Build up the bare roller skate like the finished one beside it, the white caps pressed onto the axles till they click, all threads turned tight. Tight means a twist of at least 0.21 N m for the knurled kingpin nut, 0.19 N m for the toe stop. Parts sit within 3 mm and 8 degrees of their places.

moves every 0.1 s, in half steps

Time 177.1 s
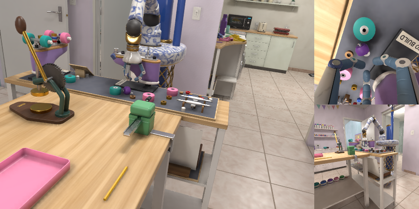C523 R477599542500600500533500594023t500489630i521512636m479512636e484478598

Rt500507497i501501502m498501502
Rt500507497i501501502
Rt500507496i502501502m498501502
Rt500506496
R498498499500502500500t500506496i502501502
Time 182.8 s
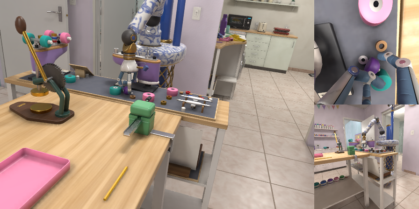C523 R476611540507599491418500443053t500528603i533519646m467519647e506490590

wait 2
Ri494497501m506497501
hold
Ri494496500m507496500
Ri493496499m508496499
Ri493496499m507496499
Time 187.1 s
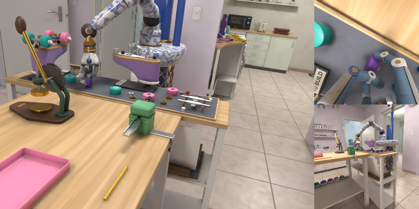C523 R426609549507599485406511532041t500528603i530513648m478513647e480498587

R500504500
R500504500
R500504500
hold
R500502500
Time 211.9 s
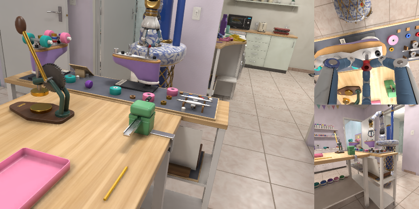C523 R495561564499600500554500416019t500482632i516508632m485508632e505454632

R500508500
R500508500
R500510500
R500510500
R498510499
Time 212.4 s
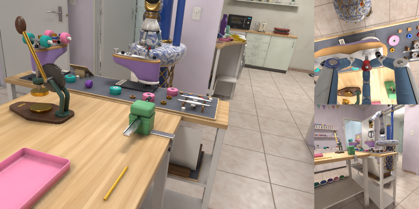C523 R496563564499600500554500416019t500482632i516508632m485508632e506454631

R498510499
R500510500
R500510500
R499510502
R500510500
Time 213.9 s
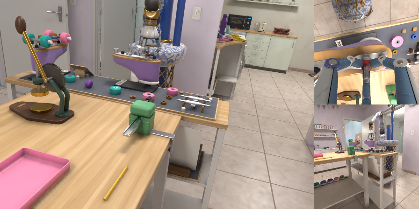C523 R495572564500600500554500416019t500483632i516508632m485508632e508457626

R500500500
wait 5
R499500502t500509494i488493492m512492491
Rt500503498i496498498m505497497
Rt500499500i501500500m500500501
Rt500498500i501501500m499501500
Rt500498500i502501500m499501500
Rt500498500i502501500m498501500
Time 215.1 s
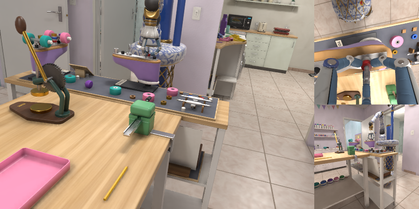C523 R495572564500600500554500416023t500480632i517509632m483509633e508457626

Rt500496500i503502500m497502500
hold
Rt500498500i502502500m497502500
hold
R500496500
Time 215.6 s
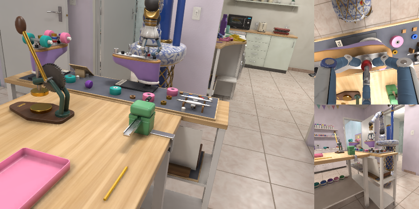C523 R495572564500600500554500416030t500477632i520511632m480511633e508457626

R500482500t500500501
R500462500
R505440498500496500500
R518430496500492500500
R557456489500480500500
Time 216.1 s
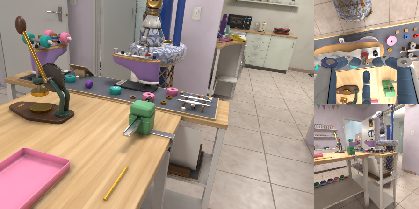C523 R499558564500600499558500418030t500477633i520511632m479511633e506454633

R595492477500464500500
R611528468502458501500
R608550466500458500500
R603560466499456497500e551538450
R603564466499454497500
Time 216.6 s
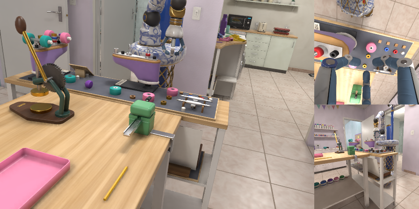C523 R528569555499600500586501448030t500477633i520511632m479511633e517460623

R604566464498454499500
R602566465498456499500
R602568465499456497500
R599568466499456497500
R589568467498462499500
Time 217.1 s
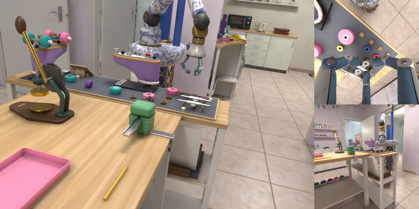C523 R556587545499600501599501488030t500477633i520511632m479511633e530477609

R578568471498468499500
R560564479499474497500
R540556485497482496500e527550483
R521544490496490498500e519534490
R510530498498494499500
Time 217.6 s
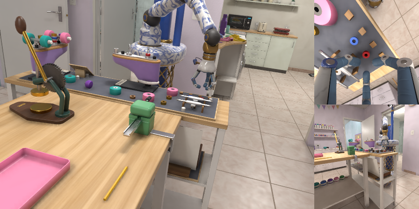C523 R568602541500600500600500506031t500477633i520511632m479511633e539493601

R501518498
R498510499
R500504500
hold
hold
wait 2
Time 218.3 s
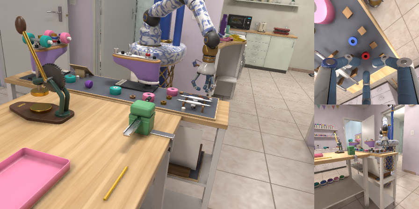C523 R568604541500600500600500507031t500477633i520511632m479511633e539495600

R498520499
R498540499
R498546499
R498540499500502500500
R500530500
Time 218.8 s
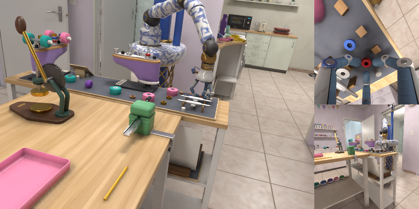C523 R568614540500600500600500506031t500477633i520511632m479511633e540501598

R500520500
R500510500
R499504502
R499502502
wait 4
Rt500505500i496498501m505498500
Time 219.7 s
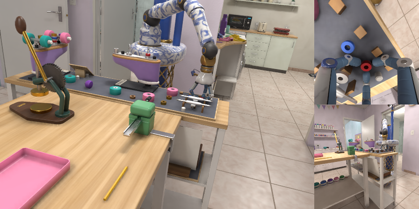C523 R568616540500600500600500506031t500477633i520511632m479511633e540502597

hold
Rt500505500i496498500m505498500
Rt500504500i495497500m505497500
Rt500499500i497499500m501500500
Rt500503497i493496495m507496495
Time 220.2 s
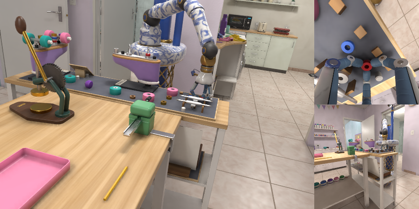C523 R568616540500600500600500506021t500482633i516509634m484509634e540502597

Rt500508494i487493490m513492490
Rt500513491i483490486m517490486
Ri484491488
hold
R500492500
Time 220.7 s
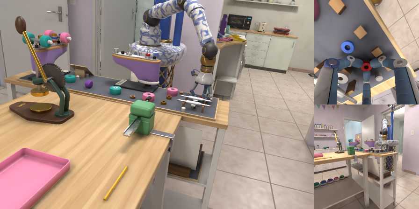C523 R568616540500600500600500506019t500482632i515509632m485509632e540502597

R497476501
R488458505500502500500
R477440510500506500500
R458428516500512500500
R437422526499516502500
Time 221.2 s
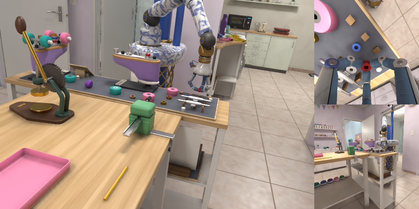C523 R563604543500600499600500501018t500482632i515509632m485509632e536490601

R423420532499518502500e464416544
R416422535500520500500e457420548
R414424536500520500500e452426549
R411424537502522501500e451430551
R409424536502524501500e450438553
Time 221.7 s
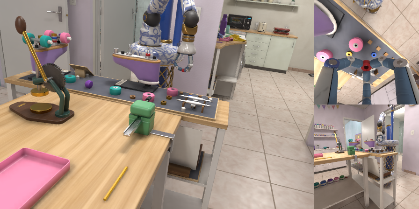C523 R540582552500600498598499482018t500482632i515509632m485509632e523468615

R409426536502524501500e451444556
R409426536502524501500m515489488
R408426533502524501500
R403430531502522501500
R399436529504522502500i485490489
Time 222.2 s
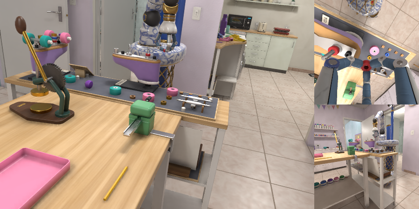C523 R515562562501600497592498461018t500482632i515509632m485509632e509454631

R394446526504522502500
R387462522502522501500
R386478520502518501500
R394490517502514501500
R409498516501510503500
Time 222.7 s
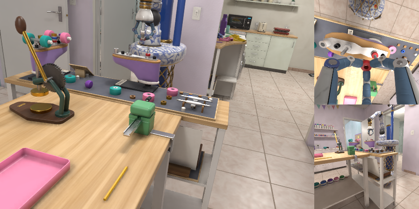C523 R485553568501600499584499445018t500482632i515508632m485509632e499451639

R425500515501508503500
R446500513
R464500508499504502500
R479500505
R488498501
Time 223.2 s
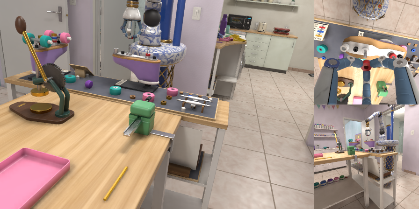C523 R471553572500600498581499441018t500482632i515508632m485509632e496451639

R494498499502500501500
hold
hold
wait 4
Ri486489488
hold
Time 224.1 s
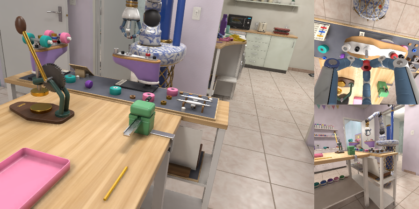C523 R471553571499600499581500441018t500482632i515508632m485509632e496451639

hold
R499502502
R499508502
R502510501
R502510501498500499500
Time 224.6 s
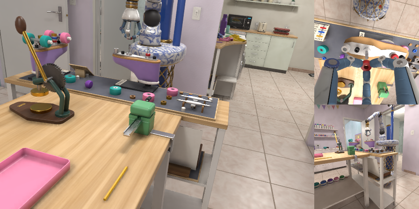C523 R471554572499600499581500441018t500482632i515508632m485508632e496451638

R500510500
R500510500
R502512501
R501510503m514488487
R499510502
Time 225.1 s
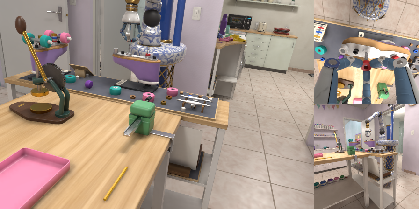C523 R471557572500600498581499441018t500482632i515508632m485508632e496451637

R500510500
R500510500e507504490
R500508500
R500508500
R500506500
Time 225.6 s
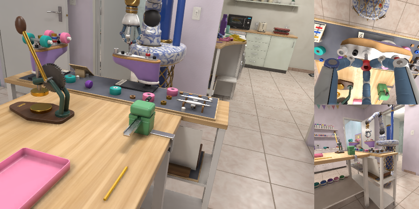C523 R471560572500600498581499441018t500482632i515508632m485508632e497452635

R500506500
R500508500
R500508500
R500508500
R500510500
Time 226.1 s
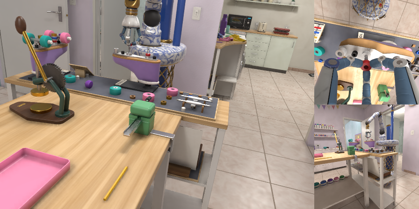C523 R471562572500600498581499441018t500482632i515508632m485508632e497452634

R500510500
R500510500
R500510500
R500512500
R500512500
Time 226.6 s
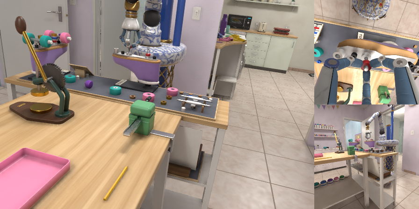C523 R471566572500600498581499441018t500482632i515508632m485508632e497453632

R500510500
R500510500
R499510502
R499510502
R500510500
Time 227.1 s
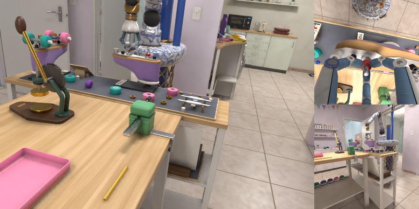C523 R471569572500600498581499441018t500482632i515508632m485508632e497454630

R500510500
R500510500
R500510500
R500508500
R500506500
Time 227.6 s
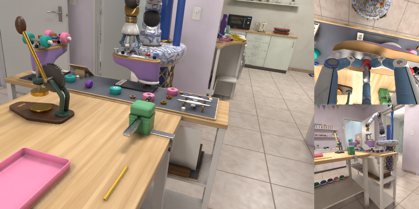C523 R471571572500600498581499441018t500482632i515508632m485508632e497455628

R500504500i487489489m514488488
hold
R500500500
hold
hold
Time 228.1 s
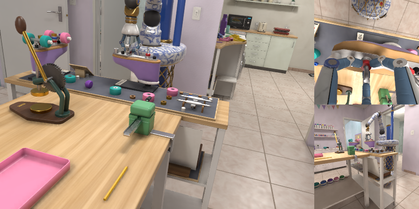C523 R471572572500600498581499441018t500482632i515508632m485508632e497455628

hold
hold
hold
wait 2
Rt500506496i493494495m508494494
Rt500500499i499500500m501500500
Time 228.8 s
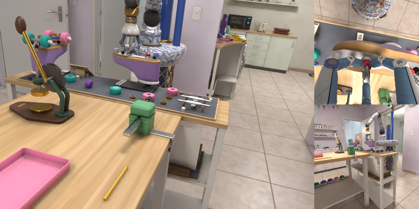C523 R471572572500600498581499441019t500482632i515508632m485508632e497455628

Rt500499500i501500500m499500500
Rt500498500i502501500m498501500
Rt500498500i502501500m498501500
Rt500497500i502501500m498501500
Ri502501500m498501500
Rt500499500i502501500m498501500
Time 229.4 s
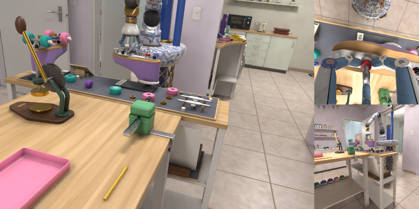C523 R471572572500600498581499441026t500478632i518509632m482509632e497455628

R500494500i502502500m498501500
R500482500m499501500
R499470502
R499462502
R500458500
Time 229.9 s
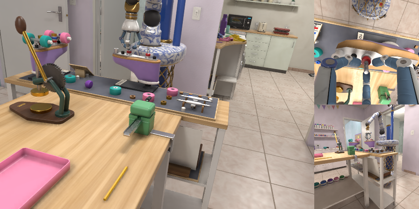C523 R471566572500600498581499441029t500477632i520511632m481511632e497453632

R500460500
R500472500501500498500
R500488500
hold
hold
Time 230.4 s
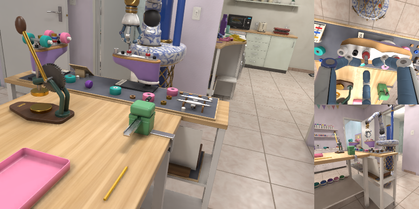C523 R471560572500600499581499441029t500477632i520511632m481511632e496452635

R515486485499500502500t500494500i505503500m495503500
R530476468m494504500
R548478455498502504500i505503500
R564486443497504505500
R580500433495504506500
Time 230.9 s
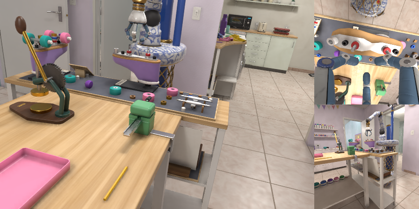C523 R481555562497600497580501440041t500472632i525514632m475514632e500453633

R589518429492504507500
R593534433492506507500
R593542438490506506500e559532456
R594546441487506504500
R595550443487506504500
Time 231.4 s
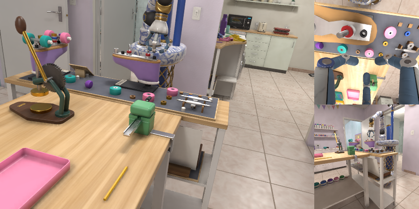C523 R506564544490599490576501436042t500471632i525514632m475514632e514461620

R592552444485506503500
R592552444484506501500
R594550445484504501500
R593550447485504499500
R593552447484504496500
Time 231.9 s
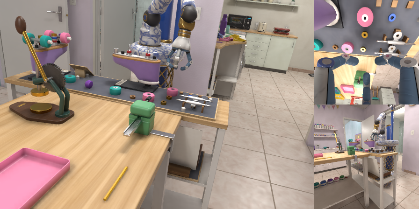C523 R532578528487597478573494432042t500471632i525514632m475515632e531475610

R590554448485504494500e556568475
R580554449487502495500
R564554454488502496500
R544552462491502495500
R526546471
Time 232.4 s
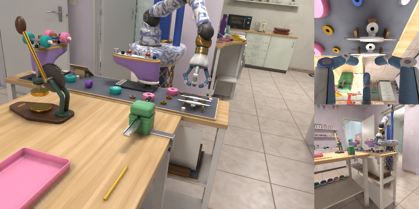C523 R553593515489594469570485431042t500471632i525514632m475515632e542494603

R511534479496500498500
R502524488
R499514493
R499508497
R498504499
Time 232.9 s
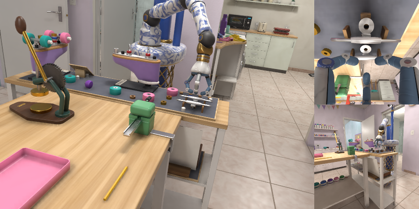C523 R554600511490594467570483431042t500471632i525514632m475515632e543500600

hold
hold
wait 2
R497518494
R493538487
R492544485499502497500
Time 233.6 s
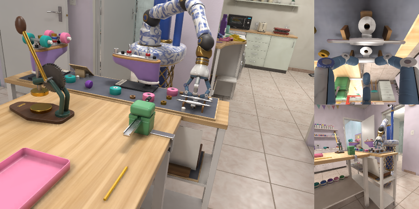C523 R553604510490594467570483431042t500471632i525514632m475515632e542504598

R493538487
R496528491
R497518494
R500510496
R499506497
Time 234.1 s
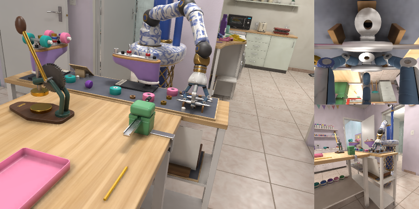C523 R552611507491594467569482430042t500471632i525514632m475515632e541510595

hold
hold
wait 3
Rt500506500i496498500m504498500
hold
Ri496498500m504498500
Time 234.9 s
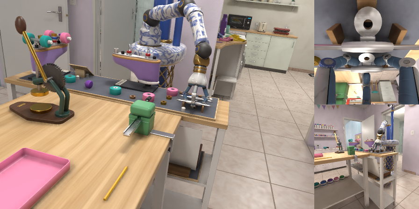C523 R552612507491594467569482430036t500475632i523513632m477513632e541510595

Rt500503500i496498500m504498500
Ri496498500m504498500
Rt500502500i496498500m504497500
Rt500502500i496498500m504497500
Rt500503500i496498500m504497500
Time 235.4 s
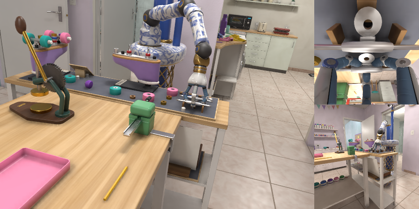C523 R552612507491594467569482430026t500479632i518511633m482510632e541510595

Rt500499500i500499500m501500500
Rt500503498i494496496m507496496
Rt500508494i487493490m513493490
Rt500513492i483490486m517490486
Rt500512493i484491488m515492488
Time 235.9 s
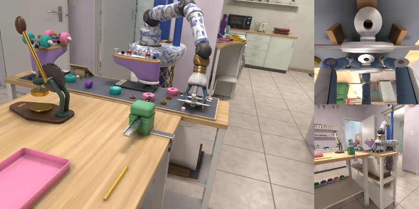C523 R552612507491594467569482430021t500480631i517509631m485508631e541510595

Rt500508496i489494493m510495494
Rt500507496m509495495
hold
R500490500m509495495
R499472502
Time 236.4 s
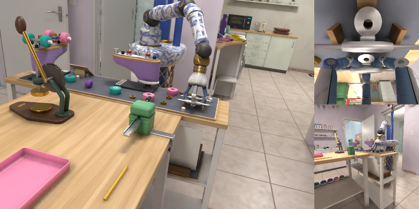C523 R552611507491594467569482430021t500480631i517509631m485508630e541510595

R493454510504492502500
R482436522511482506500
R465424536517470507500t500509495i487493492m511494494
R447420554522456505500t500510494i486492490m512493492
R437422564524446501500t500511493i484492489m514492491
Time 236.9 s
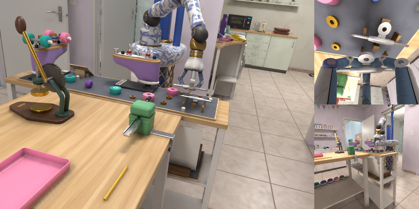C523 R545594516494597476584492447021t500480631i516509632m485508631e533491599

R436426566524442497500e420416519
R437432564520438492500
R441436562515436488500
R442436560509438482500
R442436560502438479500
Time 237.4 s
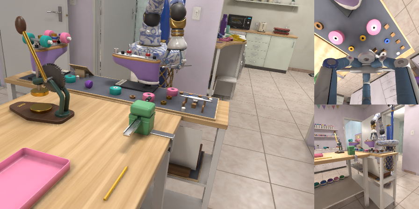C523 R529575534512599492599488501021t500480631i516509632m485508631e508470607

R442434560493438478500
R441432562487440477500
R437436564482444477500
R436442566477450479500
R441452562478460482500
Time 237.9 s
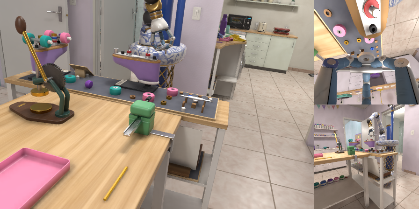C523 R514558551536593490580475554021t500480631i516509632m485508631e488456626

R446468556482470486500
R457482543487480491500
R469492529491488495500
R481498519496494498500
R490498511498498499500i485491488m513493492
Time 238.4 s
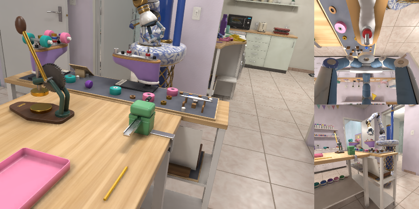C523 R504553562545588487567476570021t500480631i516509632m485508631e485452637

R495500504500498500500
R497500501
hold
hold
hold
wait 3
